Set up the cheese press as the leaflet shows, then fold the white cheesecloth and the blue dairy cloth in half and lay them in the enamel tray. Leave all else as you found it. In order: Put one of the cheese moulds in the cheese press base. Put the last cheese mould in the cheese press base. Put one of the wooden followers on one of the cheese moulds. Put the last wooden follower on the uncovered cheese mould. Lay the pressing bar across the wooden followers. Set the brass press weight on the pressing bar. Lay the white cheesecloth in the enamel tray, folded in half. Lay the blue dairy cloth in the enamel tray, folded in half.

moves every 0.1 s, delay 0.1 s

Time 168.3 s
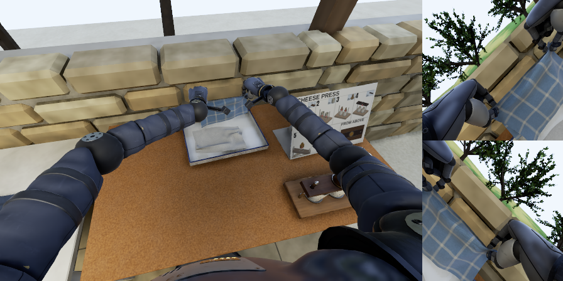C554 R539637416487588546458453577000t512535624i517548624m507545562r490543556l478542551e589600303 L489637402492588547495547412000t516460622i517446624m507455563r490458556l478459551e438585301

R491502516502500500500 L491502516
R494505512 L494505512
R497508508 L496508508
R499510503 L499511502
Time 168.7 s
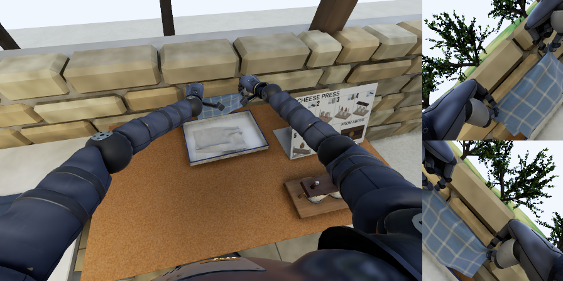C554 R536639423487587548458451576000t512535624i517548624m507545562r490543556l478542551e582598309 L486639410493587549493548413000t516460622i517446624m507455563r490458556l478459551e444584301

R501511496 L501511496
R503510490 L502510490501500500500e493504498
R504508486 L503509486
R504507485 L504508485
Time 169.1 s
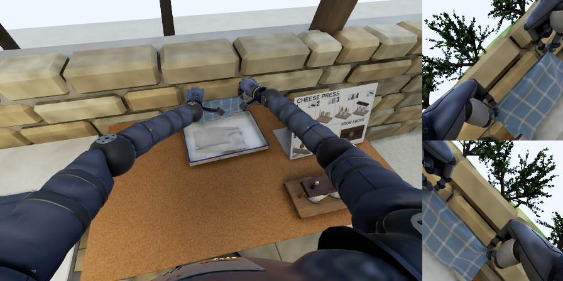C554 R536643421487587548458451576000t512535624i517548624m507545562r490543556l478542551e581599308 L486643407492587549493549413000t516460622i517446624m507455563r490458556l478459551e445586300

R504509486 L503509486
R503511491 L503510491
R503511496 L503511496
R501510503 L501510503
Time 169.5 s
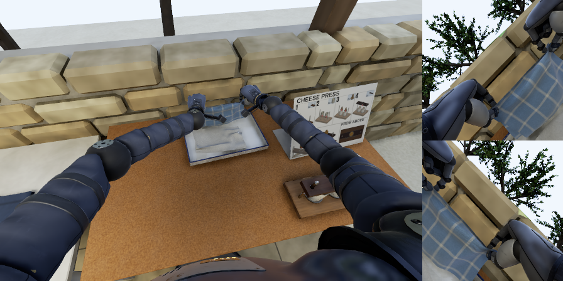C554 R538647416487587548458451576000t512535624i517548624m507545562r490543556l478542551e585603303 L488648403492587550493549413000t516460622i517446624m507455563r490458556l478459551e442589299

R500508508 L501507509
R499505511 L500505512
R499504512 L500504512
R499503512 L500502510
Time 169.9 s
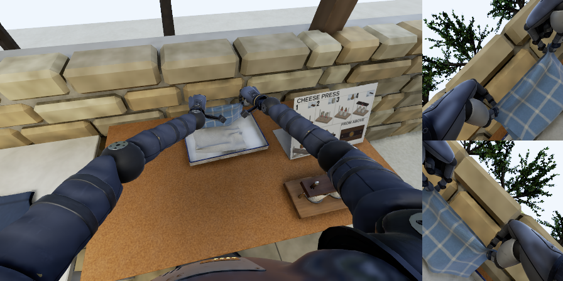C554 R538651420487587548458451576000t512535624i517548624m507545562r490543556l478542551e583600306 L488651407492587549493549413000t516460622i517446624m507455563r490458556l478459551e450590298

R500501510 L500501507
R501500506
Re498497503
hold
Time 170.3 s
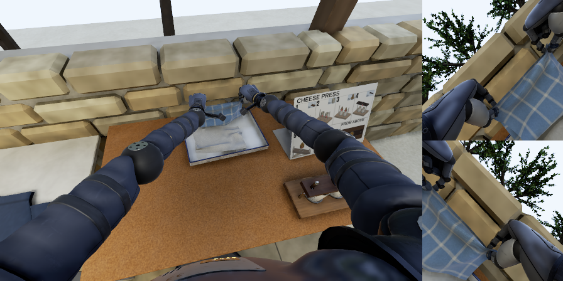C554 R537652423487587548458451576000t512535624i517548624m507545562r490543556l478542551e579595311 L488651409493587549493549413000t516460622i517446624m507455563r490458556l478459551e461588297

hold
R500499500
hold
hold
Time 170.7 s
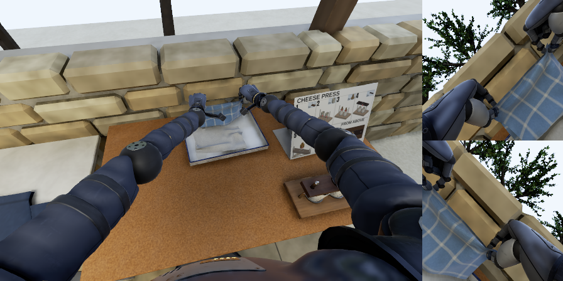C554 R538651423487587548458451576000t512535624i517548624m507545562r490543556l478542551e579594312 L488651409493587549493549413000t516460622i517446624m507455563r490458556l478459551e461588297

R501499500 L499500500
hold
hold
hold
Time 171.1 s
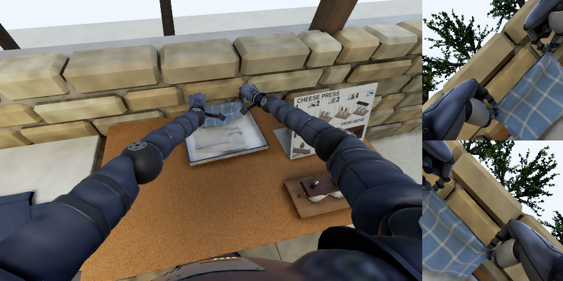C554 R538651424487587548458451576000t512535624i517548624m507545562r490543556l478542551e579594312 L488651409493587549493549413000t516460622i517446624m507455563r490458556l478459551e461588297

hold
hold
hold
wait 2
R504503494 L503502495499498501500
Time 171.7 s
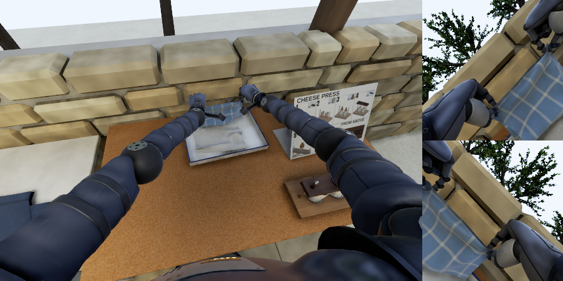C554 R538651424487587548458451576000t512535624i517548624m507545562r490543556l478542551e579594312 L488651409492587549493549413000t516460622i517446624m507455563r490458556l478459551e461588297

R508506488499500500500 L507505490499497501500
R509507485e516504490 L509507487499497500500
R509508484499501499500e512514484 L508508486499498500500
R509512482498501499500e510518482 L507512484498498500500
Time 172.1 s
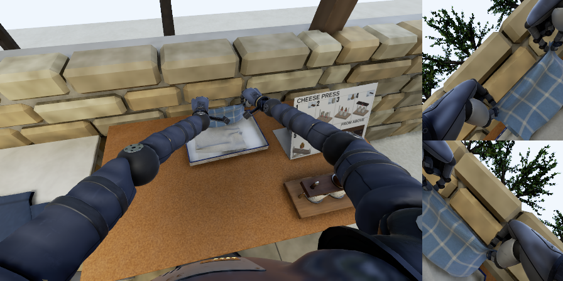C554 R541654419487587547458452577000t512535624i517548624m507545562r490543556l478542551e584595309 L491654405490587548496548412000t516460622i517446624m507455563r490458556l478459551e458590296

R508516481497500499500e509516483 L506517481497497499500
R506519480497499499500 L506519479497497499500
R506520479497500499500 L506520479497497499500
R507521478497500499500 L506521479497497499500
